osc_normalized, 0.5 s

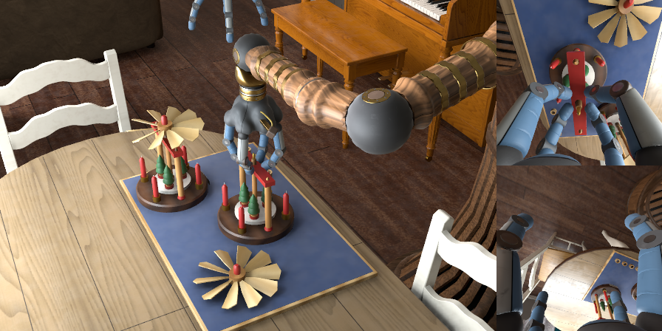R 684 -493 310, 0 0 -100, 0 100 0, 195, tips 0 -110 179, 109 0 179, 0 109 179, -109 0 179. L 655 94 190, 1 0 -100, 46 89 1, 31, tips 0 25 178, 26 -5 177, 3 -25 177, -25 3 177. Camera 733 1381 1055, -4 -83 -56, -100 7 -3

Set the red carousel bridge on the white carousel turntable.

[0.000, 0.000, 0.000, 0.000, 0.000, 0.000, -1.00, 0.000, 0.000, 0.000, 0.000, 0.000, 0.000, 0.000, 0.000, 0.000, 0.000, 0.000, 0.000, 0.000, 0.000, 0.000, 0.000, 0.000, 0.000, 0.63, -0.009, 0.080, 0.034, 0.100, -0.063, 0.041, 0.051, -0.080, 0.034, -0.079, 0.051, 0.032]
